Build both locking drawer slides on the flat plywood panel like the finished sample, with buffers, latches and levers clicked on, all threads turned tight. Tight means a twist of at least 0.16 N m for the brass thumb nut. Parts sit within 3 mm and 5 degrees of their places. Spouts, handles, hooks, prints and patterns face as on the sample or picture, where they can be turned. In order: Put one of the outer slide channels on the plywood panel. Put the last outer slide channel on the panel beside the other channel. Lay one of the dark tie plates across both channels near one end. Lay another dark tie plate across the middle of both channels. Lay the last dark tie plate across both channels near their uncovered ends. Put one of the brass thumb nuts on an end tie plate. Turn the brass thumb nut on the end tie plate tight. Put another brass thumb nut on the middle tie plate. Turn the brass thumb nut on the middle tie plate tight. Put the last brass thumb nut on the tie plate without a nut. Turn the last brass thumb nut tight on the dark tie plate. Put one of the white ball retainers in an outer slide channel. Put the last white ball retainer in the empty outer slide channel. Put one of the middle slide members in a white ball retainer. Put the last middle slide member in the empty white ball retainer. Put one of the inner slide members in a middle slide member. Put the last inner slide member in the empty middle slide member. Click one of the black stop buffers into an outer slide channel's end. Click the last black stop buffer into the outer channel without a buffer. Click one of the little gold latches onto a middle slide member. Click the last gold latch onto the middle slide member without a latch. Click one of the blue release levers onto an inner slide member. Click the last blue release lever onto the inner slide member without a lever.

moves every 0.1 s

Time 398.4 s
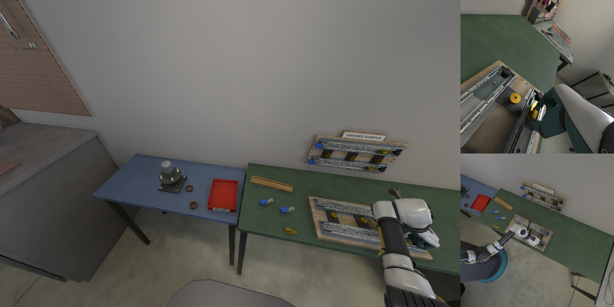C540 R669667313499600499598500481008t515532624i516564625m506545563r490542556l478541551e593618255

hold
Ri500502500
Rt500499500
R499494500i499502500
R499487500
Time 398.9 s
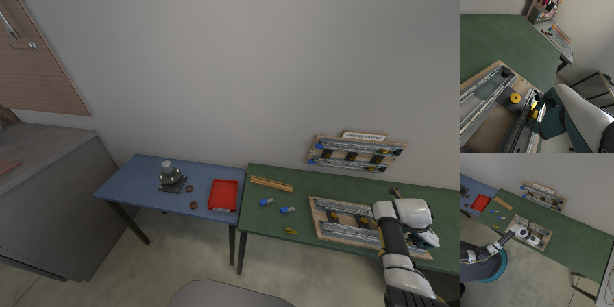C540 R669666313499600499598501481011t515530624i515566625m506545563r490542556l478541551e593618254

R499477500
R499472499t500498500i500499500m500499504r500500503l500500502
R499476498m500500506r500499504l500499503
R499483499m500499504l501498506
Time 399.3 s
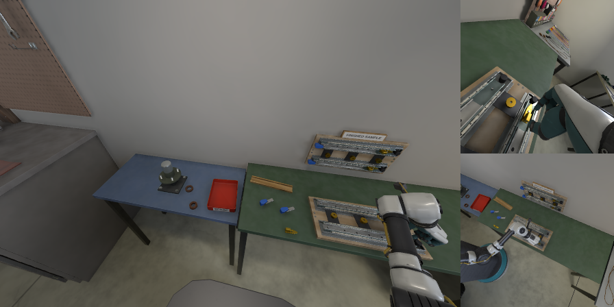C540 R669658313499600499598500481012t515528624i515567625m507544566r490541559l478541552e595617253

Rm500499506r500499506l500499504
R499495500
Rm500500505r500500504l500500502
Rr500500502
